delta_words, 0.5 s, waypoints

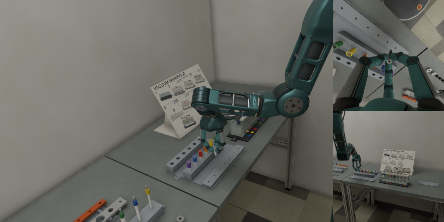R 106 553 823, 0 100 -1, -53 -1 -85, 6, tips 0 -10 152, 11 6 152, -10 6 153. Base. Camera 674, -6 41 91, 99 15 0

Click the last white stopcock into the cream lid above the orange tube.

R right 68 up 34 away 102 cw 11 close 6t500513493i486492491m517489489 B500500500
